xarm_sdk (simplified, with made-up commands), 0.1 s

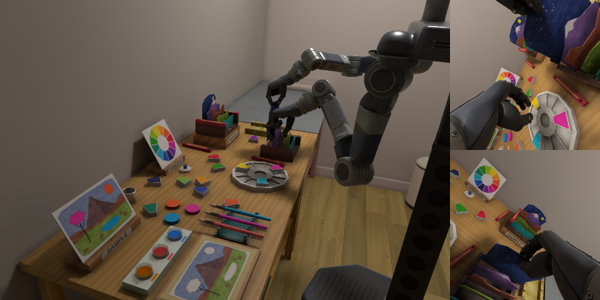R 540 -44 217, 9 -6 -99, 96 25 7, 0, tips 15 40 124, 23 53 125, 6 53 125, -10 43 56, -22 41 51. L 431 139 153, 9 38 -92, -100 0 -10, 12, tips 15 -33 125, 23 -60 126, 6 -61 125, -10 -40 66, -22 -39 60. Base. Camera -83 1232 621, 51 -76 -41, -82 -58 4
right.set_servo_cartesian([540.4, -43.9, 216.7, 175.8, 4.4, 104.4])
right.set_gripper_position(0)
right.move_thumb(14.9, 39.7, 123.7)
right.move_index(22.9, 53.5, 124.7)
right.move_middle(5.9, 52.6, 125.3)
right.move_ring(-10.1, 42.5, 55.8)
right.move_little(-21.8, 41.2, 51.1)
left.set_servo_cartesian([431.1, 139.0, 153.3, -174.0, 22.0, -87.9])
left.set_gripper_position(109)
left.move_thumb(15.2, -33.3, 124.6)
left.move_index(23.4, -60.4, 125.6)
left.move_middle(6.2, -60.8, 125.1)
left.move_ring(-10.1, -40.4, 65.9)
left.move_little(-21.6, -38.6, 59.5)
base.move(0.0, 0.0, 0.0)

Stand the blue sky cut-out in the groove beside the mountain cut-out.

right.set_servo_cartesian([540.8, -44.4, 213.0, 175.9, 4.3, 104.7])
right.move_thumb(16.3, 53.6, 118.7)
right.move_index(21.7, 47.5, 122.3)
right.move_middle(5.7, 45.2, 121.5)
right.move_ring(-10.5, 42.0, 56.2)
right.move_little(-21.4, 41.2, 51.2)
left.set_servo_cartesian([431.8, 138.3, 153.4, -174.0, 22.0, -87.9])
left.set_gripper_position(111)
left.move_thumb(15.3, -33.0, 124.7)
left.move_index(23.3, -60.4, 125.6)
left.move_middle(6.1, -60.9, 125.1)
left.move_ring(-10.2, -40.4, 65.5)
left.move_little(-20.9, -38.8, 58.9)
base.move(0.1, 0.0, 0.0)
